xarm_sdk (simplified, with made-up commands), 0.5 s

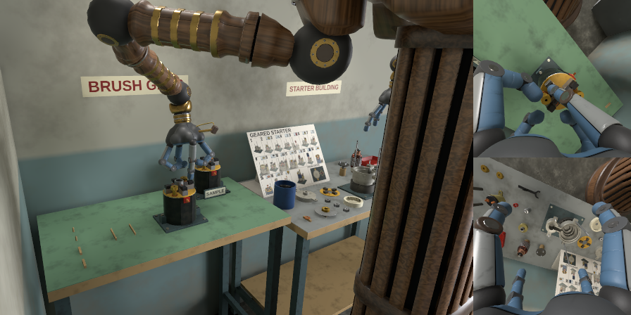R 389 -637 1060, 0 0 -100, 44 90 0, 195, tips 0 -110 179, 109 0 179, 0 109 179, -109 0 179. L 558 290 962, -29 2 -96, -96 4 29, 14, tips 0 0 179, 34 0 132, 0 -34 132, -34 0 132. Base. Camera -393 791 1373, 77 -56 -31, -58 -81 3
right.set_servo_cartesian([388.9, -637.1, 1060.3, 179.9, 0.1, 153.6])
right.set_gripper_position(850)
right.move_thumb(0.0, -109.6, 178.9)
right.move_index(109.4, 0.0, 179.0)
right.move_middle(0.0, 109.4, 179.0)
right.move_ring(-109.4, 0.0, 179.0)
left.set_servo_cartesian([558.3, 290.3, 961.5, 163.1, 0.3, -92.6])
left.set_gripper_position(63)
left.move_thumb(0.0, -0.3, 178.7)
left.move_index(33.9, -0.3, 132.1)
left.move_middle(0.1, -34.3, 132.1)
left.move_ring(-34.5, 0.1, 132.3)
base.move(0.0, 0.0, 0.0)

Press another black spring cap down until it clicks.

right.set_servo_cartesian([388.5, -636.6, 1060.1, 179.9, 0.0, 153.6])
left.set_servo_cartesian([559.7, 291.2, 941.0, 162.9, 0.1, -92.5])
left.move_thumb(0.0, 0.7, 178.7)
left.move_index(34.0, -0.3, 132.0)
left.move_middle(0.2, -34.0, 132.1)
left.move_ring(-34.8, 0.2, 132.5)
base.move(0.1, 0.1, 0.0)
